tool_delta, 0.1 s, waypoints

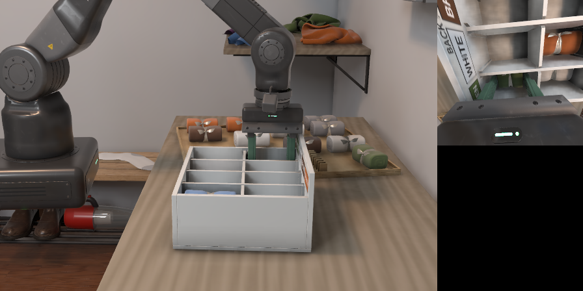R 100 354 1070, 0 100 0, -100 0 6, 59. Base. Camera 419, 0 28 96, 100 0 0

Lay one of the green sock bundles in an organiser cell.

R500500499500500499504 B500501500
